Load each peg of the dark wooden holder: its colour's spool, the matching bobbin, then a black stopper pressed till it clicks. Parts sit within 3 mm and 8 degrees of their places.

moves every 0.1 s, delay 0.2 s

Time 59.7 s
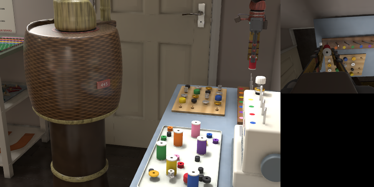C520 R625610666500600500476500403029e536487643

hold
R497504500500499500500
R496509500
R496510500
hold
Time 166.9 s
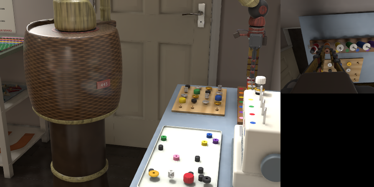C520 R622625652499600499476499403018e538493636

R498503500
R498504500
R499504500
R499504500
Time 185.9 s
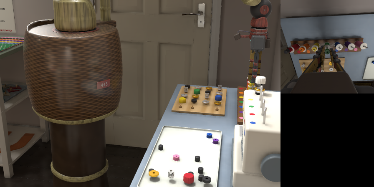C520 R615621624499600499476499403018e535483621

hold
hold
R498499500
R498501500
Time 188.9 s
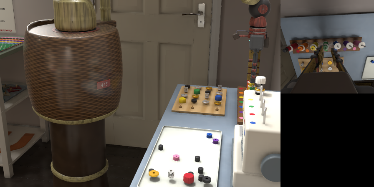C520 R612617619500600499476499403032e531476618

R464513458
R463514459
R464513459
R464513459
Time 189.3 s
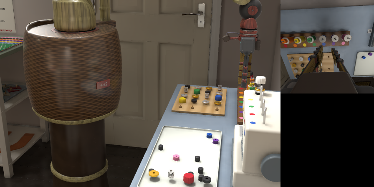C520 R597621603499600500476500403032e527472608

R465513458
R465513458
R466513457
R466514457
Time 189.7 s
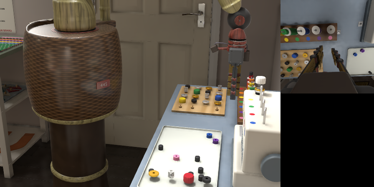C520 R583627586499600500476500403032e523472597

R467513457
R468513458
R469513459
R474513464
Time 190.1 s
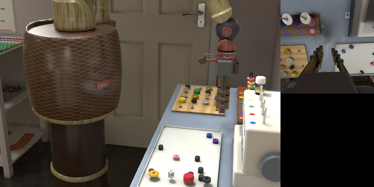C520 R570633569499600500476500403032e519474585

R479513471
R486512482
R492511491
R497505497
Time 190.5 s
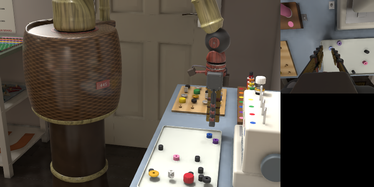C520 R560639555499600500476500403032e516477576

hold
R499498500
hold
R499500500
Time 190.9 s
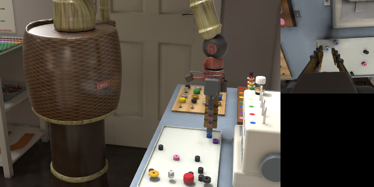C520 R560642554499600500476500403032e517479576

R499505500
R499512500
R498514501
R499511500500500499487
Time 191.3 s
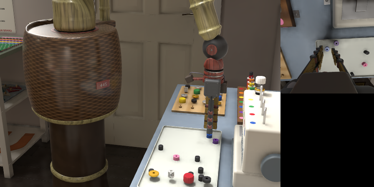C520 R559644554499600500476500403032e518481575

R499505500
R499501500
hold
R498498500500500500487
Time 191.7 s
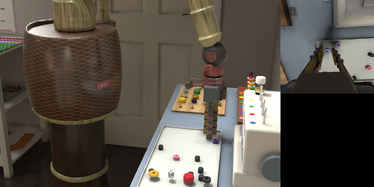C520 R560648553499600500476500403029e519484575

R499498500
R499498500500500500495
hold
hold
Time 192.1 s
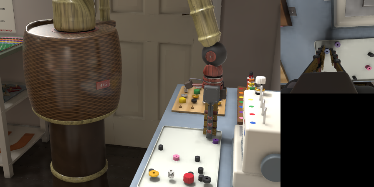C520 R560648554499600500476500403018e519484575

R499487501
R501476504
R511469516
R521471531
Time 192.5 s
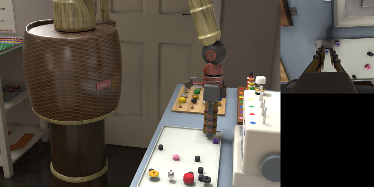C520 R560644554500600500476500403018e517480576

R530475541
R534480543
R535483543
R536483541
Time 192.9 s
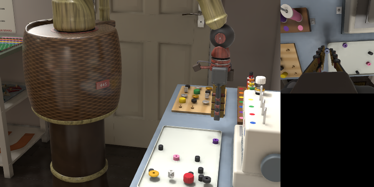C520 R571634568499600499476499403018e520474587

R536483541
R537482540
R538482540
R539482540
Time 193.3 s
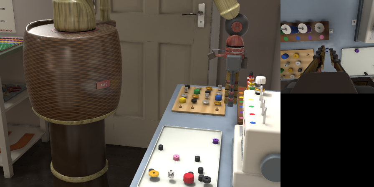C520 R586628585499600499476499403018e525474599

R538484540
R536485538
R532487533
R526491527
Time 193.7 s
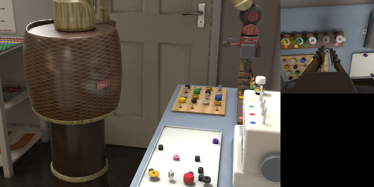C520 R603622601499600499476499403018e530477608

R517498518
R509503510
R502503504
hold
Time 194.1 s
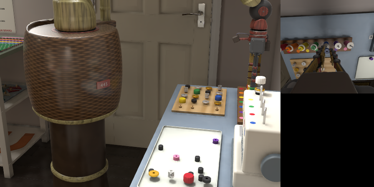C520 R611621609499600499476499403018e533481613

R498498500
hold
hold
hold
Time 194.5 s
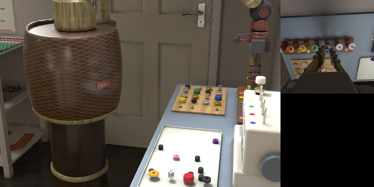C520 R611622610499600500476499403018e533481613

R499499500
R499500500
R498501500
R498502500
R499503500
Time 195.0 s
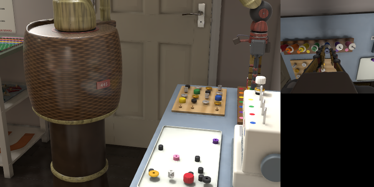C520 R611622610499600500476499403018e534482613

R499504500
R499504500
R498503500
R498503500
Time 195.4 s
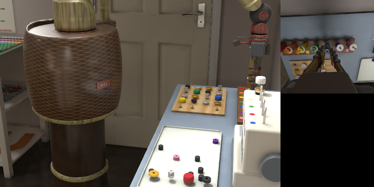C520 R612625610499600500476499403018e534483613

R498503500
R498504500
R499504500
R499504500
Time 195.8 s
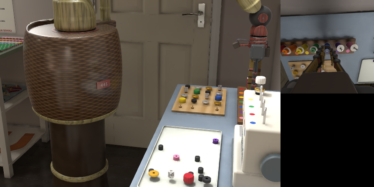C520 R611627610499600500476499403018e535485613

R499503500
R498502500500500500511
hold
hold
